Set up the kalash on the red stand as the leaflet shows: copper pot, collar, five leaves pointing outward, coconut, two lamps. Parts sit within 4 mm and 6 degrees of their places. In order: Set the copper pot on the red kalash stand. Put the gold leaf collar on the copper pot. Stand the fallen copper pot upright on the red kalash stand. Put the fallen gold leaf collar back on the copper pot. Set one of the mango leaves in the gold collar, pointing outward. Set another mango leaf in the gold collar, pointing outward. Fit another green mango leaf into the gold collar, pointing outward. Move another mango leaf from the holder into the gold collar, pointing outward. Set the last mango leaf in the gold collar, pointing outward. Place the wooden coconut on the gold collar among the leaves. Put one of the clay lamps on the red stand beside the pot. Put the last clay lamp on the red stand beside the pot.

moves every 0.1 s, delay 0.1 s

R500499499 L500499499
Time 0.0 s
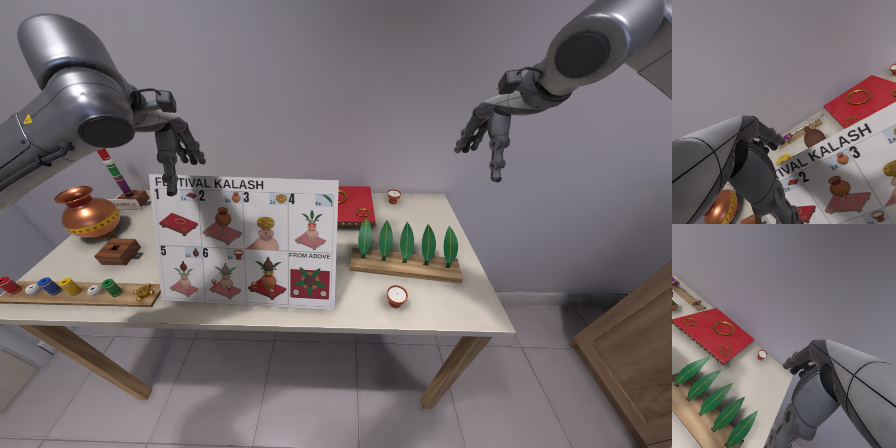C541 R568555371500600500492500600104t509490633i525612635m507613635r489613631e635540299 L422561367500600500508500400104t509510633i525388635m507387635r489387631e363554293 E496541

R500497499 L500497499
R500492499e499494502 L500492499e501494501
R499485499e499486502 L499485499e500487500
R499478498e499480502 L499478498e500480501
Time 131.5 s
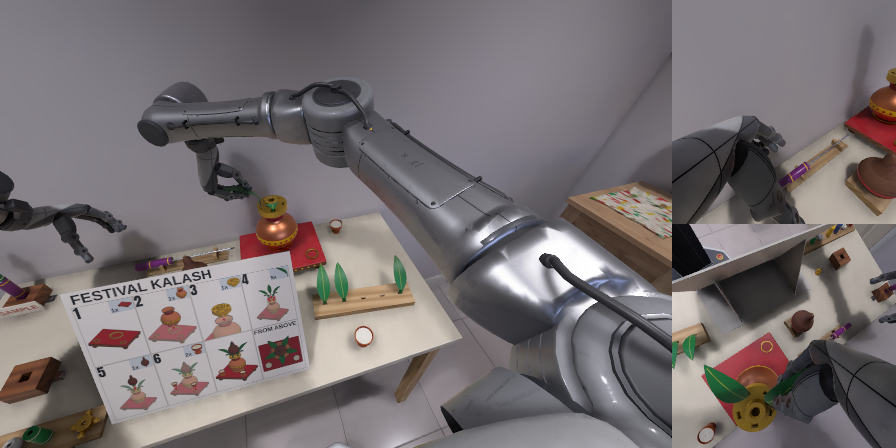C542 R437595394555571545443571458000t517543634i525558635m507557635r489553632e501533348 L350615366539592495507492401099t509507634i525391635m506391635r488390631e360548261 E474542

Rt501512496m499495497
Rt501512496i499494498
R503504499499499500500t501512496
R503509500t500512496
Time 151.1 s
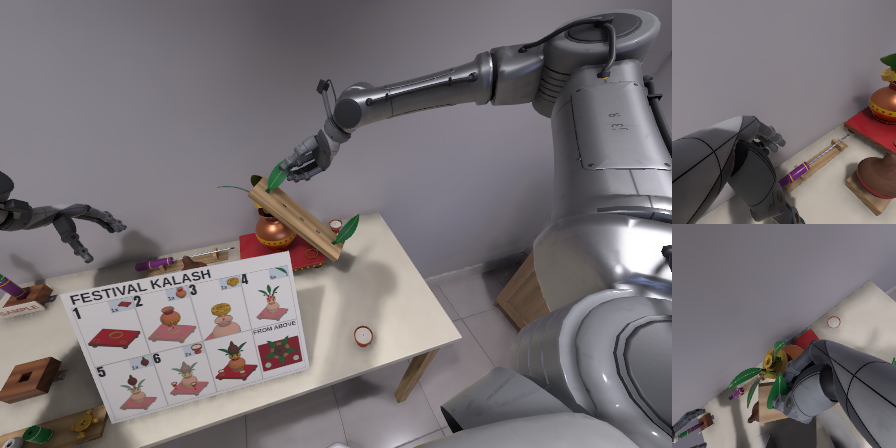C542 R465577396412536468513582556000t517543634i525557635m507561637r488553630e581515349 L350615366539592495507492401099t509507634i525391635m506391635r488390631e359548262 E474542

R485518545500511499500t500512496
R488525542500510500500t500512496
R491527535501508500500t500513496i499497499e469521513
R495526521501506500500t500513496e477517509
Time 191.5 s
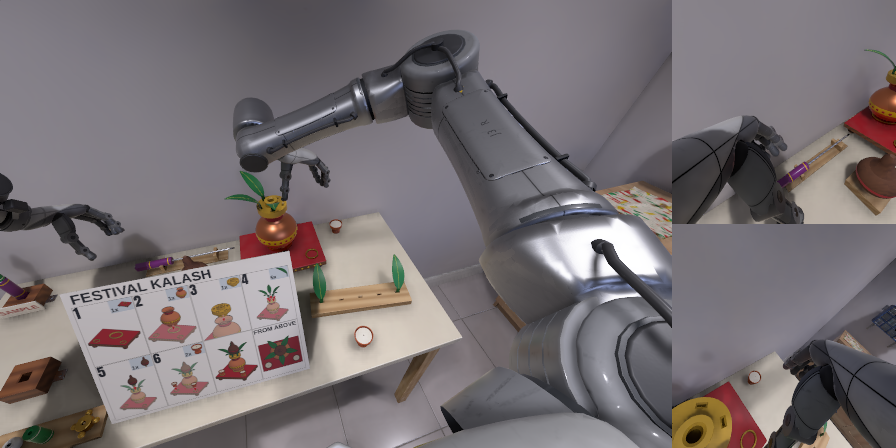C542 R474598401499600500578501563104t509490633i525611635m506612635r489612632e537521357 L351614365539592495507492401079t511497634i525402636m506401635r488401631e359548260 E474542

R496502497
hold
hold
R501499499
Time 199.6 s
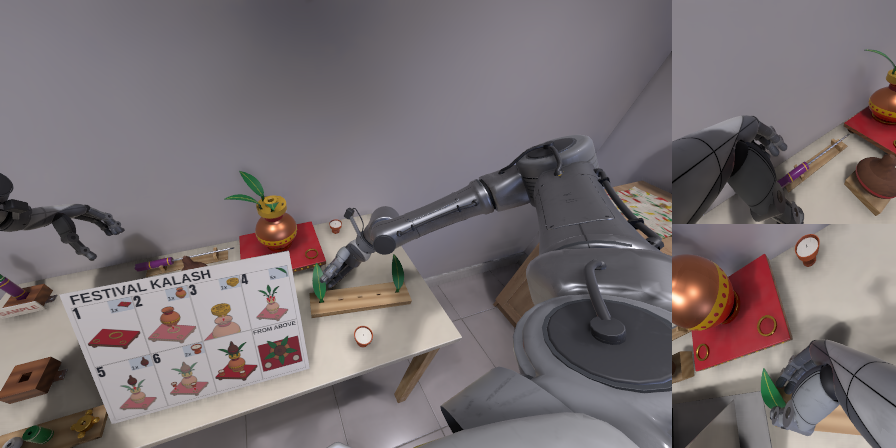C542 R489647361430541442499581558023t515530634i525570635m506570635r489570632e594554349 L350614365539592495507492401079t511497634i525402636m506401635r488401631e359548260 E474542

Rt501504500i500495500m500495500r500495500e494501503
R500499498500500500500i500499500m500499500
R500499499t500504498i500497499m500499499
Rt500501500i500499500m500498500
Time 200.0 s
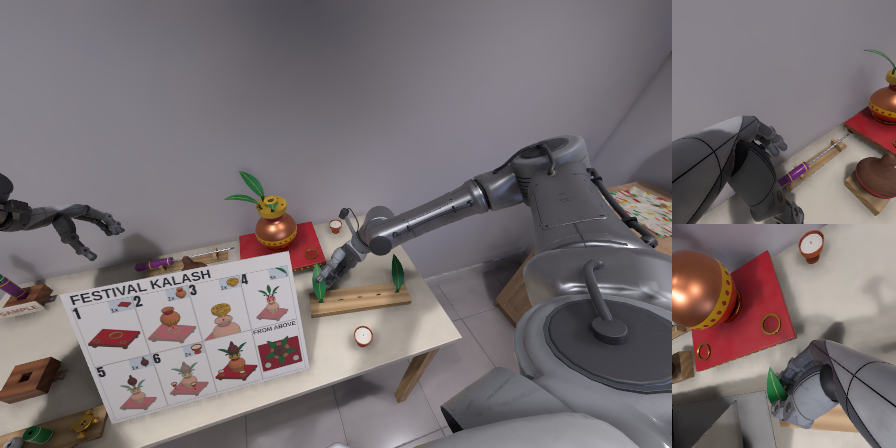C542 R487647361430541442500582557013t516536634i525565635m506565635r489564632e592554350 L350614365539592495507492401079t511497634i525402636m506401635r488401631e358548260 E474542

Rt500502500i500499500m500499500r500498500
Rt500498501i500501501
Rt500502500i500497500m500497500r500494499
Rt501504500i500495500m500495500r500494499
Ri500494500r500494500
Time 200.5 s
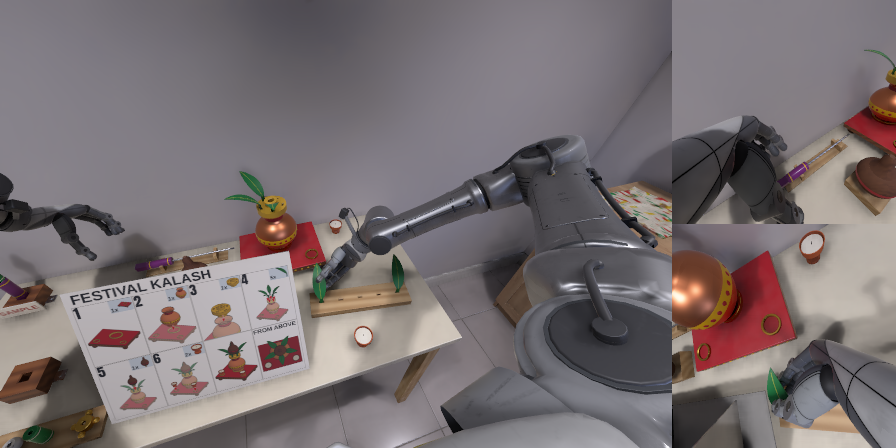C542 R487647361430541442500582557010t516538634i525564636m506564635r489561632e592554350 L350614365539592495507492401079t511497634i525402636m506401635r488401631e358548260 E474542

Rt501504500i500495500m500495500
Rt500499500i500495500m500495500
Rt500503499i500498499m500500499
Rt501510497i499496498m500500499r500498499
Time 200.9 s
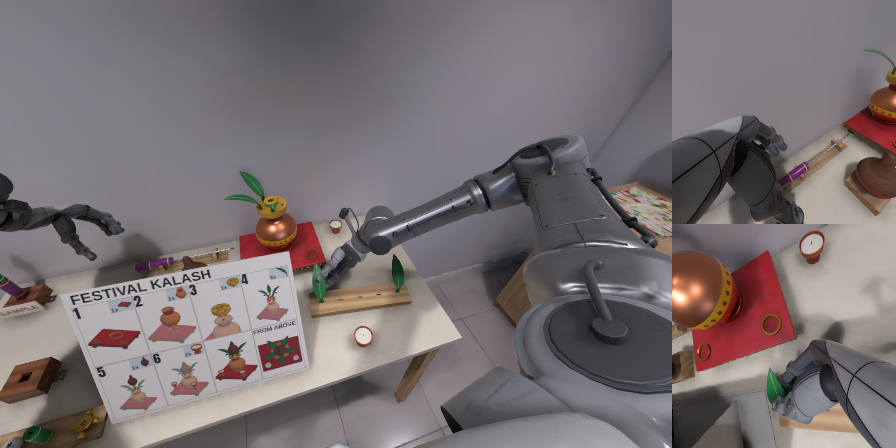C542 R487647361430541442500582557002t517540635i525558636m506558636r489556632e592554350 L350614365539592495507492401079t511497634i525402636m506401635r488401631e358548260 E474542

Rt502516494i499495497m500499498r500497499
Rt501515495
Rt501514495i499493497m500497498
Rt501513496m500497499
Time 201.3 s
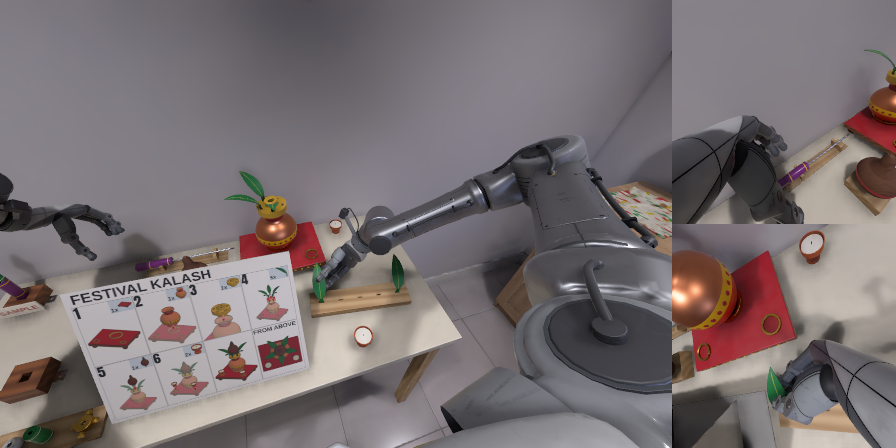C542 R487647361430541442500582557000t517542634i525558635m506558634r489556632e592554350 L350614365539592495507492401079t511497634i525402636m506401635r488401631e358548260 E474542

Rt501513495r500496498
Rt501513495
Rt501513496
R502495498502500503500t501513496r500497499
R504490497503500505500t501513496
R503484498502501504500t501513496
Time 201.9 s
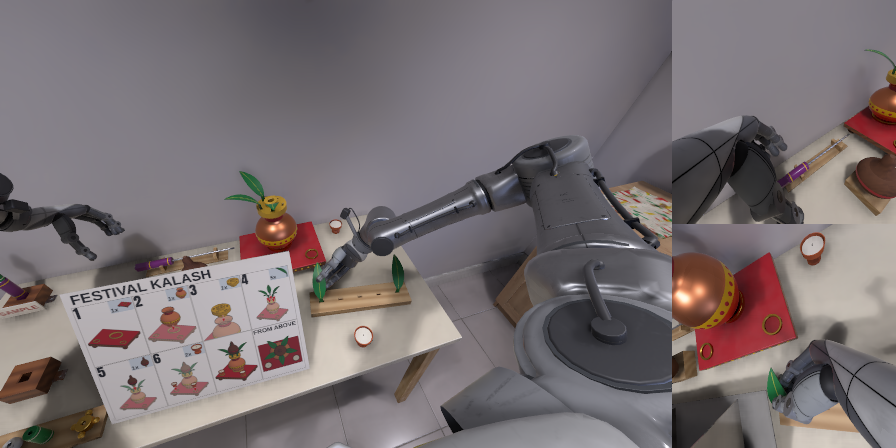C542 R488646361429540442498581559000t517542634i525558635m507558635r489555631e593554349 L351615365539592495507492401079t511497634i525402636m506401635r488401631e359548260 E474542

R501481498t501513495
R500487499t501513495
R499495498t501513495
Rt501513495
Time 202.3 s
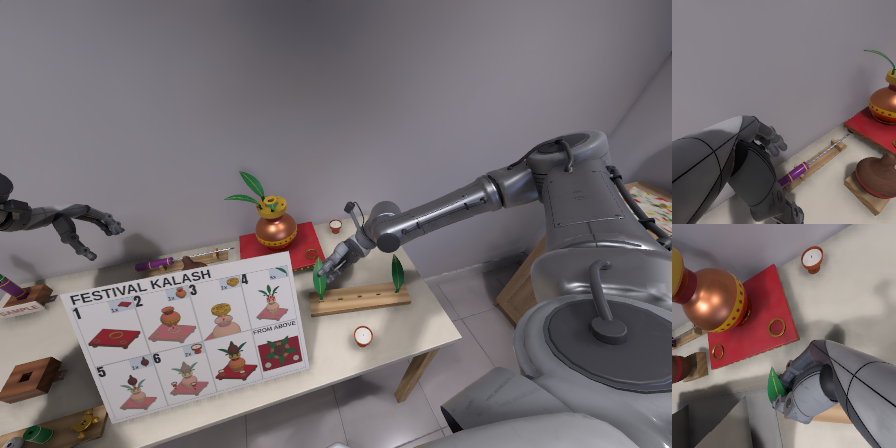C542 R488640361428539443497580560000t517542634i525558635m507558635r489555631e596551348 L350614365539592495507492401079t511497634i525402636m506401635r488401631e358548261 E474542

Rt501513495
R500497499t501513495m500497498
R500488501t501513495
R498477504501501500500t501513496
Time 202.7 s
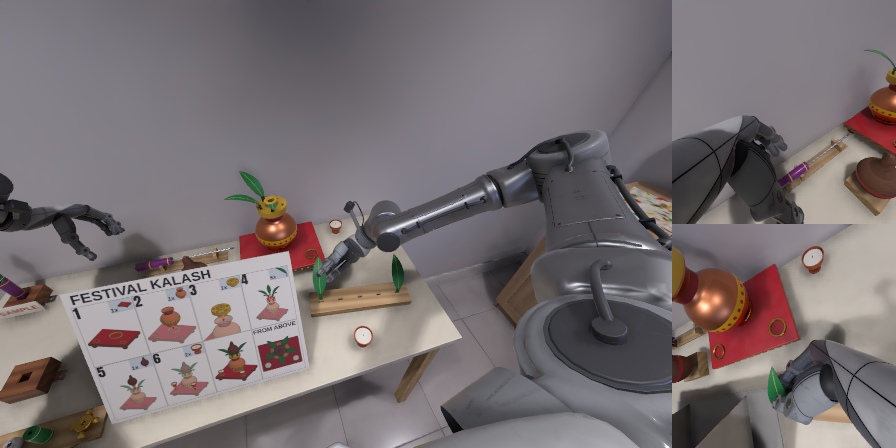C542 R488639361428539443497580560000t517542634i525558635m507557634r489555631e596551347 L350614365539592495507492401079t511497634i525402636m506401635r488401631e358548260 E474542

R493468514501503500500t501513496
R487462525501506500500t501513496
R483459530500507500500t501513495e487482507
R483458532500507500500t501513495
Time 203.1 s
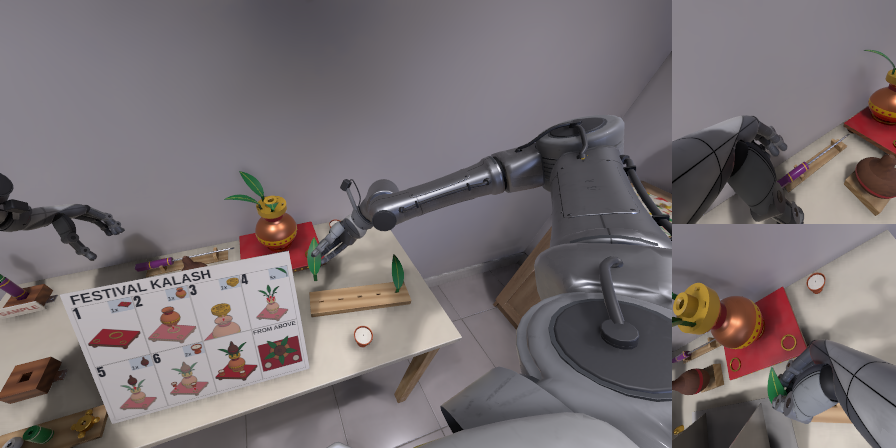C542 R484625369424540448500580561000t517542634i525558635m507557634r489555631e596545348 L350614365539592495507492401079t511497634i525402636m506401635r488401631e358548260 E474542

R483458532500507500500t501513495
R483458532500508500500t501513496
R483458532500508500500t501513496
R483458533500508500500t501513496r500497499
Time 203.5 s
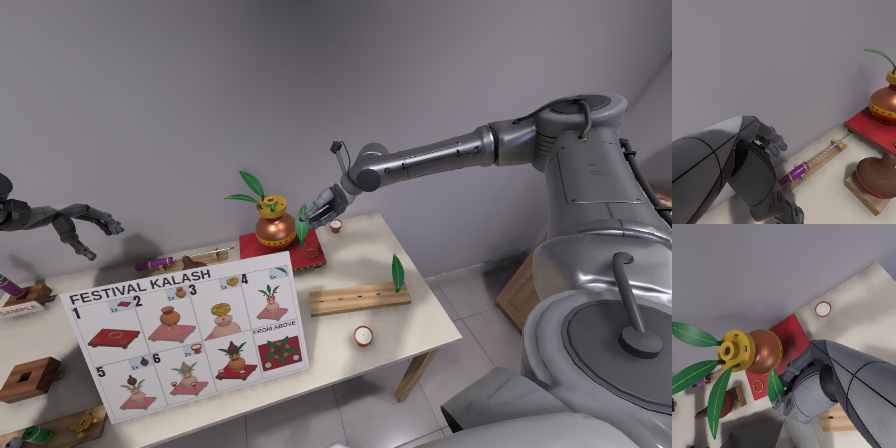C542 R476607384419539457507580560000t517542634i525558635m507557634r489555631e591537350 L350614365539592495507492401079t511497634i525402636m506401635r488401631e358548260 E474542

R482460534501508500500t501513495e479486508
R480463535501509500500t501513495e474488510
R478472539500510500500t501513495e470494511
R476482542500511500500t501513495e464500513
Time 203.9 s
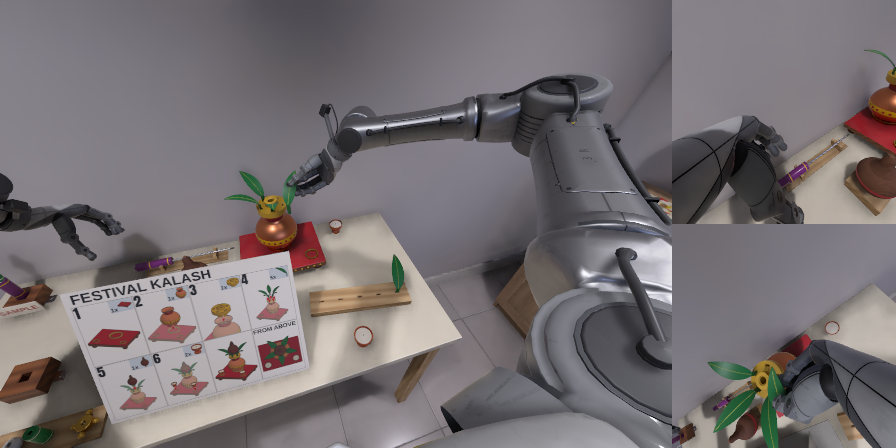C542 R467591400414540468515580558000t517542634i525558635m507557634r488554631e583532353 L350614365539592495507492401079t511497634i525402636m506401635r488401631e358548260 E474542

R476493542501511500500t501513495e461504513
R478500538501510500500t501513495
R486510524501507500500t500513495
R495515509t500513495
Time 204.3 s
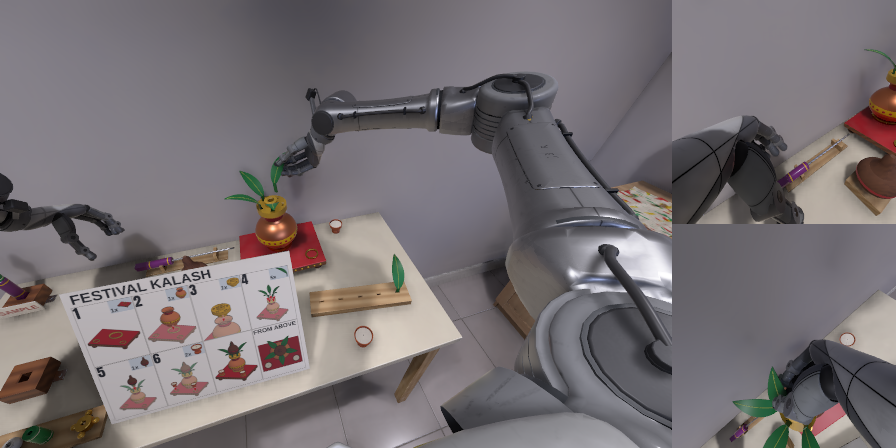C542 R457589418410539480523580556000t517542634i525558635m507557634r488554631e569532358 L351614365539592495507492401079t511497634i525402636m506401635r488401631e359548260 E474542

R501512501t500513495
R502504500t500513495m499497499
Rt500513495
R500499499500501500500t500513496
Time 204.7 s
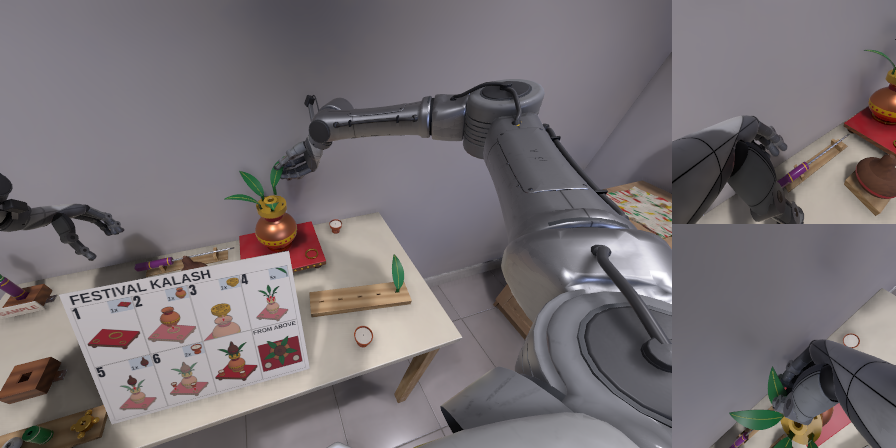C542 R457593420410540481523580556000t517542634i525558635m506557634r488554631e566535359 L350614365539592495507492401079t511497634i525402636m506401635r488401631e358548260 E474542

Rt500513496
Rt500513496
Rt500513495
Rt500513495
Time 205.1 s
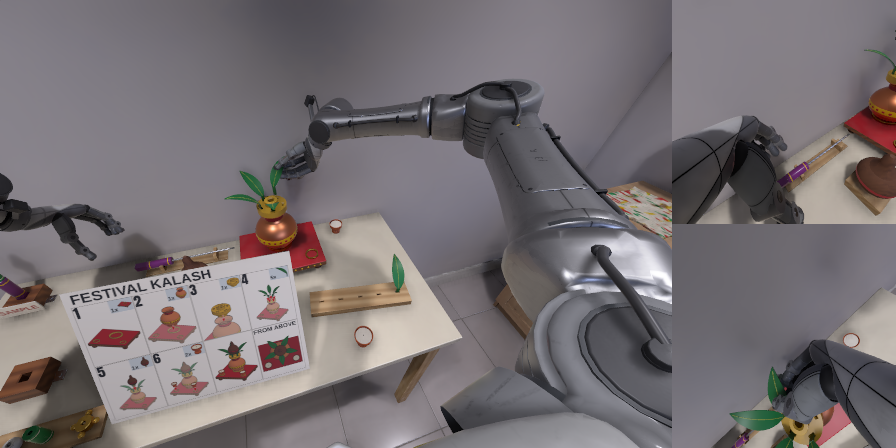C542 R457593420410540482524580556000t517542634i525558635m506557634r488554631e566535359 L351614365539592495507492401079t511497634i525402636m506401635r488401631e358548260 E474542

Rt500513495
R502499498t500513495
Rt500513496
R501499499t500513496
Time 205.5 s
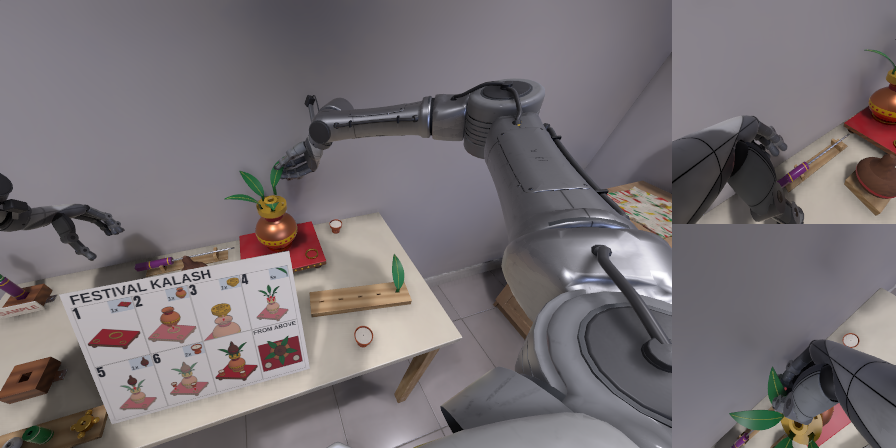C542 R457593419410540482524580556000t517542634i525558635m506557634r488554631e566535358 L351614365539592495507492401079t511497634i525402636m506401635r488401631e358548260 E474542

Rt500513496
Rt500513495
R501502499501498501500t500513495
R501507501501495502500t500513495
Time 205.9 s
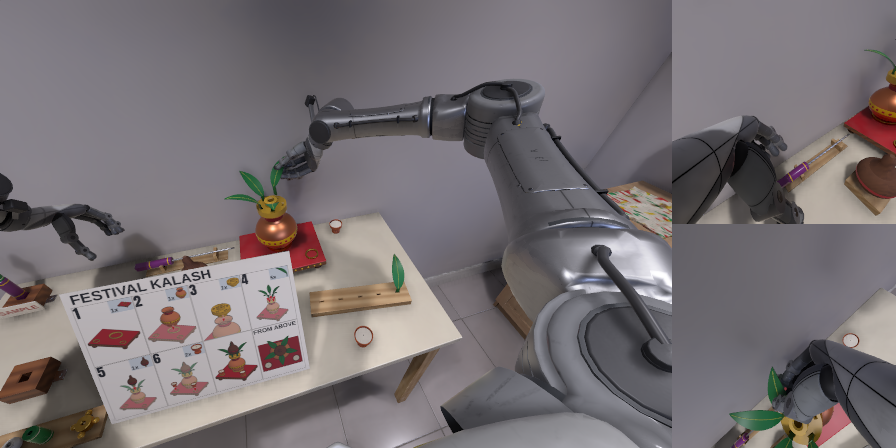C542 R457593420410540482524580556000t517542634i525558635m506557634r488554631e566535359 L351614365539592495507492401079t511497634i525402636m506401635r488401631e358548260 E474542

R501511502501495503500t500513495
R501515500t500513496
R501511499t500513496
R501505498t500513495
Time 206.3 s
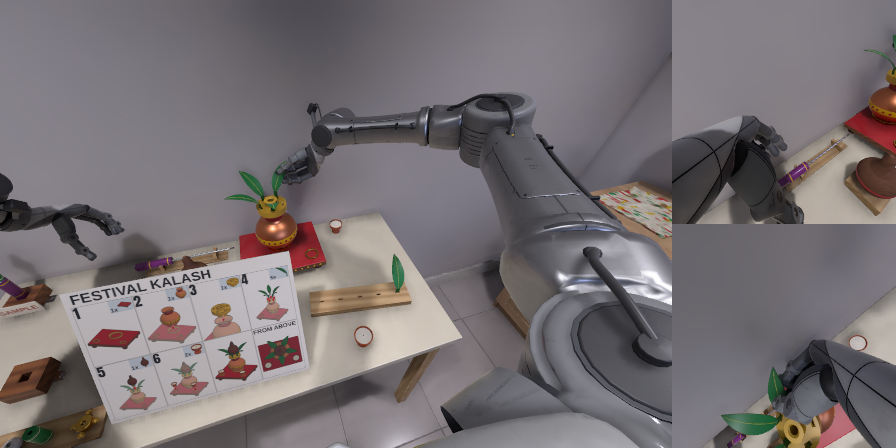C542 R457598420410537477518580558000t517542634i525558635m506557634r488553631e566540359 L351614365539592495507492401079t511497634i525402636m506401635r488401631e358548260 E474542

Rt500514495
Rt500514495
R500499499t500513495
R500499500500498499500t500507498i499496499m500499500
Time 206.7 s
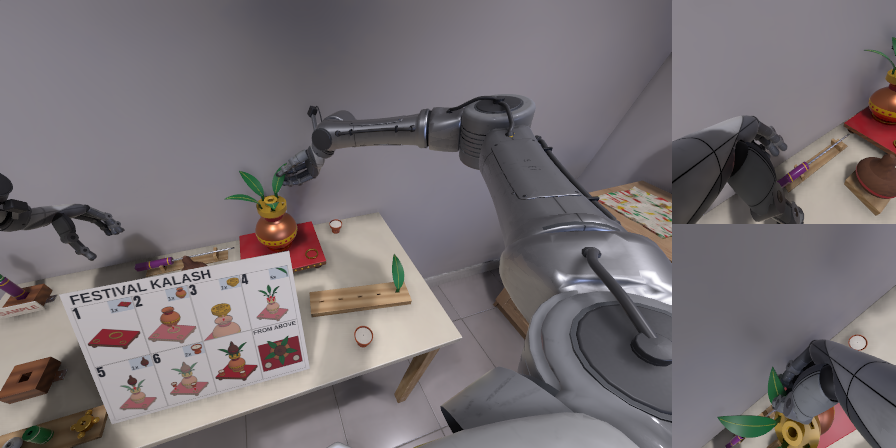C542 R457599420410537477518580558000t517542634i525558635m506557634r488553631e566540359 L351614365539592495507492401079t511497634i525402636m506401635r488401631e358548260 E474542

R499501500501496499500t500501500i500499500m500500501r500501500
R499501500501496500500t500499500i500501500m500501500
hold
R500500499t500500499i500501499m500502499r500502500
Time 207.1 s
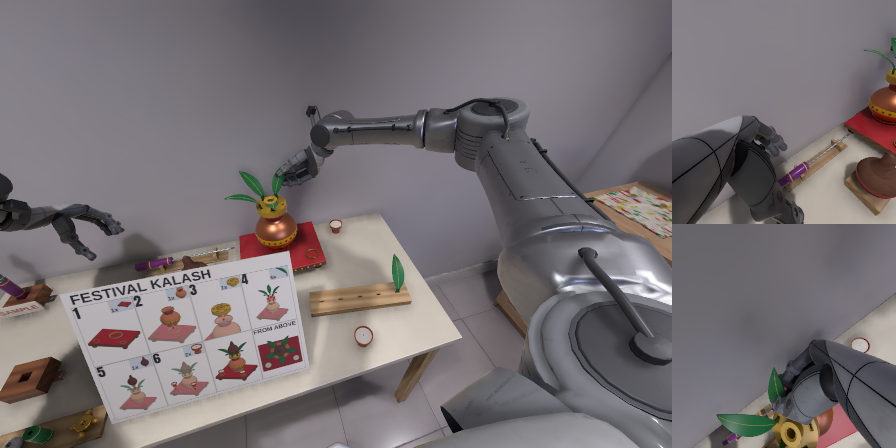C542 R457599420411538474516579559002t517540635i525559635m506557635r488554631e564542359 L350614365539592495507492401079t511497634i525402636m506401635r488401631e358548260 E474542

Rt500500499i500502500m500502500r500502500
Rt499496499i500506500m500506500r500506500
Rt499491500i500509501m500509501r500509500
Rt498488500i500511500m500512501r500515500
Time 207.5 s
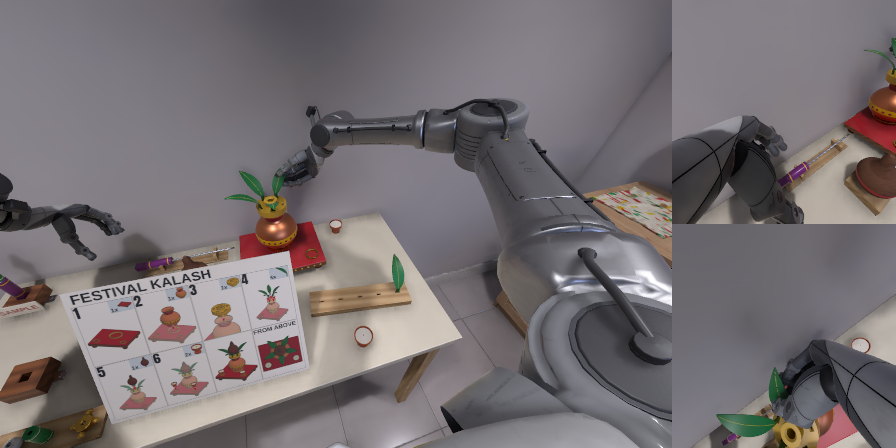C542 R457600420411538474516579559008t516537633i525563635m506562634r488558631e564542359 L351614365539592495507492401079t511497634i525402636m506401635r488401631e358548260 E474542

Ri500510501m500511501r500510500
R504499498t500500501i500502500m500502500
R515500497500501500500t500500501i500503500m500502500r500505500
R527500494t500497500i500505500m500504500r500507500e519497496
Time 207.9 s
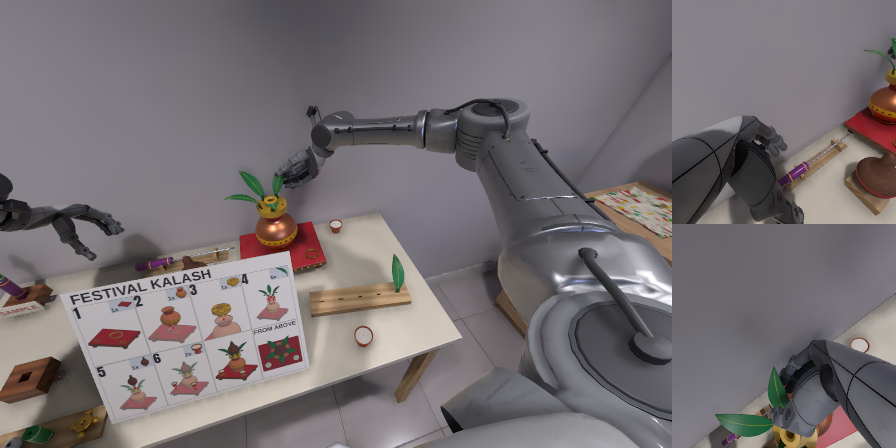C542 R458600420411538474516579559026t515529634i525571636m506572635r488570631e565542359 L351614365539592495507492401079t511497634i525402636m506401635r488401631e359548260 E474542

R538497489499500500500t499495500i500507500m500506500r500508500e529493492
R544496484499496498500
R548504480498487493500i500502500
R549513477496478489500t500499500
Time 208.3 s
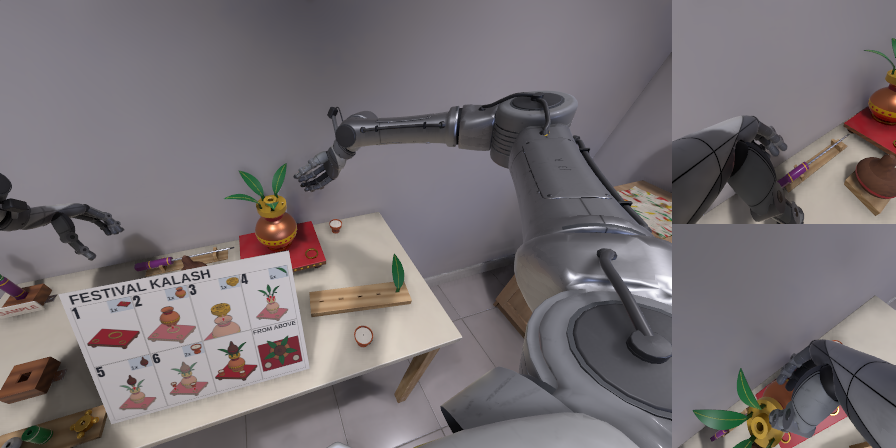C542 R474599415413540471517579559036t514525634i525578635m506577635r488578631e578538356 L350614365539592495507492401079t511497634i525402636m506401635r488401631e358548260 E474542

R549518477496474487500
R548519476497472487500
R549519475498472486500e501502500
R548519474499472485500
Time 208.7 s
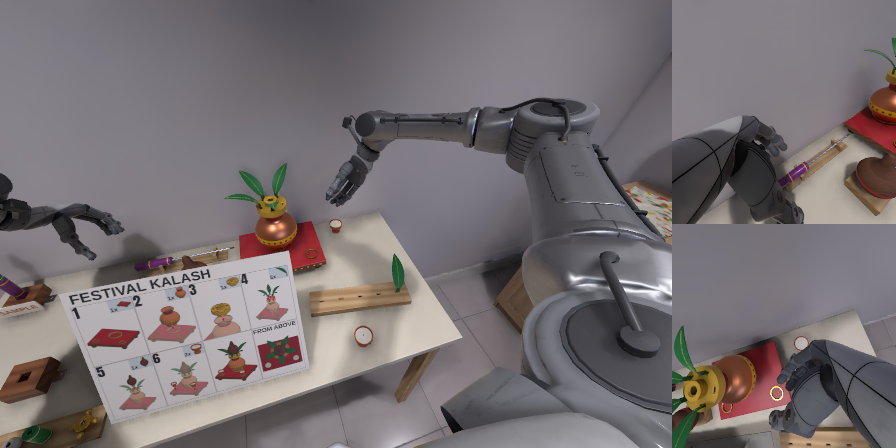C542 R497608404439552441509579560037t514524634i525578635m506577635r488578631e585540353 L351614365539592495507492401079t511497634i525402636m506401635r488401631e358548260 E474542

R547519474500472485500
R547520474501472486500
R547520473502472486500
R547520473503472486500
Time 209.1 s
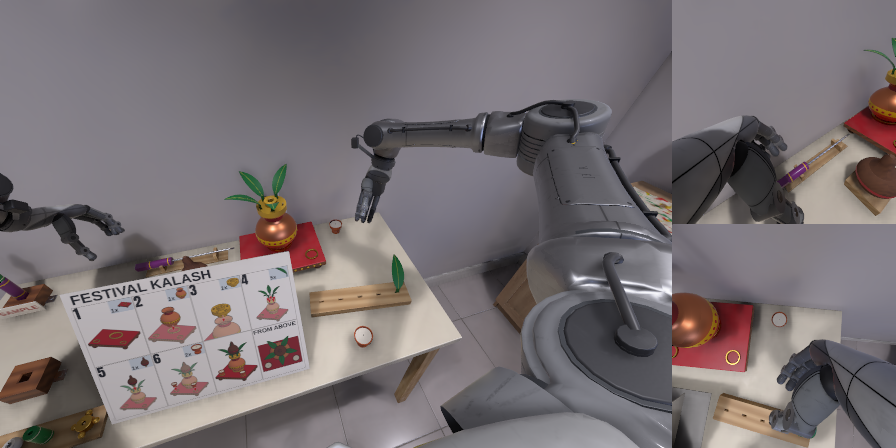C542 R519618393478562425501577563037t514524634i525578635m506577635r488578631e588540351 L350615365539592495507492401079t511497634i525402636m506401635r488401631e358548260 E474542

R546519473504473486500e511498494
R541519475504476488500e510497494
R528519482503483492500
R515517489502490495500
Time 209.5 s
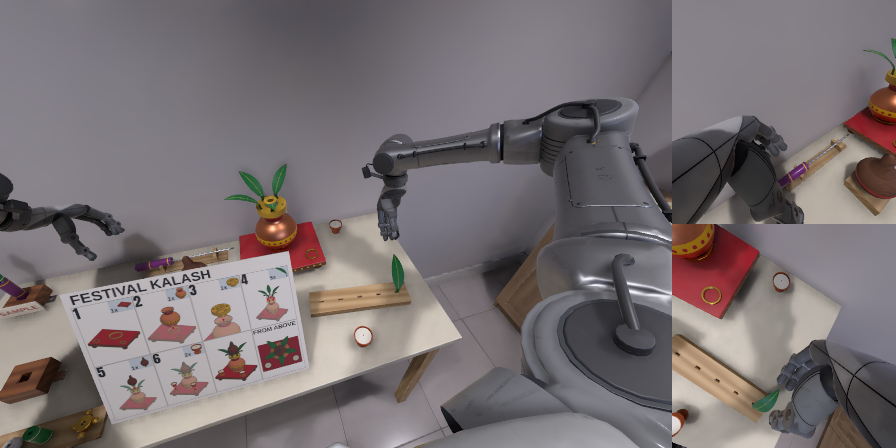C542 R539626383517567428491574566037t514524634i525578635m506577635r488578631e595538348 L350614365539592495507492401079t511497634i525402636m506401635r488401631e358548260 E474542

R506509495
hold
R500499499
hold
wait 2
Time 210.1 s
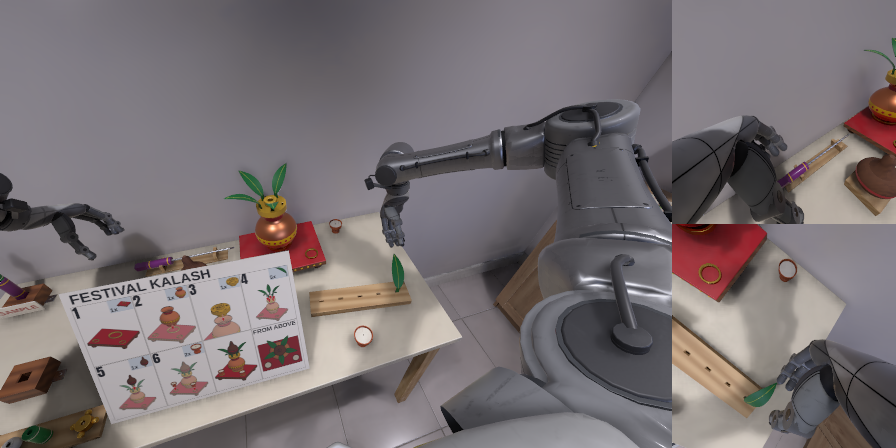C542 R541630381523567430489574567037t514524634i525578635m506577635r488578631e596539347 L350614365539592495507492401079t511497634i525402636m506401635r488401631e358548260 E474542

R499499499
hold
hold
R500509500
R501519500
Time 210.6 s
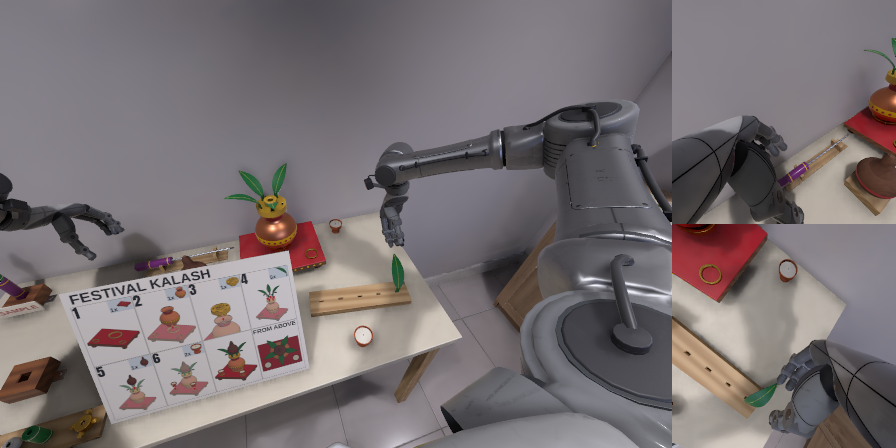C542 R541630381523567430489574567037t514524634i525578635m506577635r488578631e596539347 L350614365539592495507492401079t511497634i525402636m506401635r488401631e358548260 E474542

R501526499
R501527497499500500500t500503500i500498500m500499500r500499500
R502521489494499502500t501506500i500495500m500495500r500496500
R504514482490499503500t501507500i500493500m500494500r500494500
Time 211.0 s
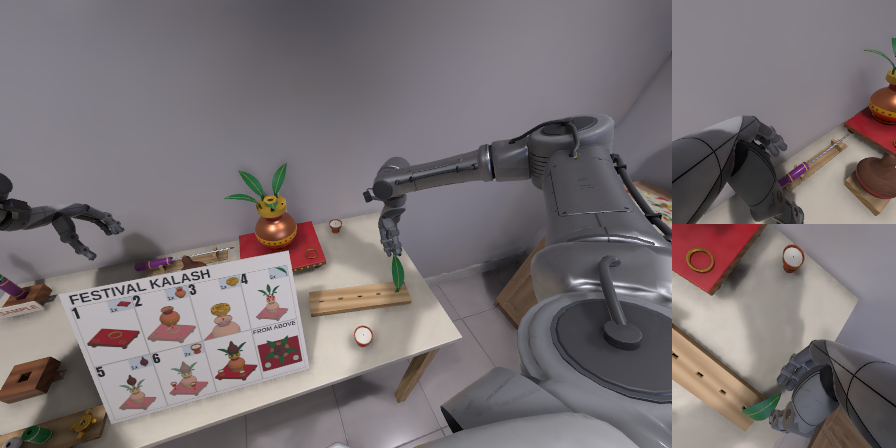C542 R541641380523565428489575565035t514525634i525577635m506577635r488578631e594545349 L350614365539592495507492401079t511497634i525402636m506401635r488401631e358548260 E474542

R503509480489500502500t501508500i500491500m500492500r500492500
R502507483490500502500t501504500m500491500r500491500
R501504491494500501500t501504500i500494500m500495500r500496500
R500501496t501504500i500495500m500495500r500496500
